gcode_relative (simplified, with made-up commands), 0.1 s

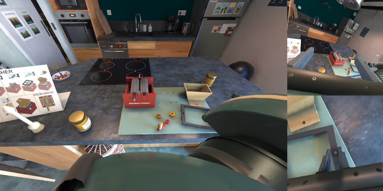R 174 -528 36, 28 -25 -93, -65 -76 0, 18. L 342 390 476, 58 -81 -7, -78 -58 22, 110. Base. Head -28 44. Camera 102 -39 496, 63 -34 -70, -47 -88 0

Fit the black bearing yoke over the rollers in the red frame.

T1 G91 G1 X0.0 Y-0.2 Z7.2 A0.1 B0.2 C0.5 S7.9
